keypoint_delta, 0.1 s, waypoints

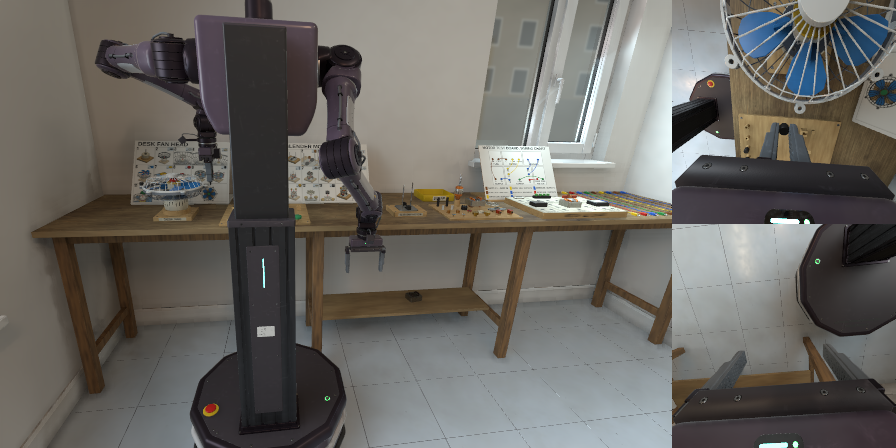R 118 542 1139, 0 100 0, -99 0 -15, 110. L -484 274 1352, 0 100 0, -15 0 99, 13. Base. Camera 1184, 1 31 95, 100 -3 0

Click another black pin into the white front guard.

R500500500 L477495514503500487499500514 B500499500
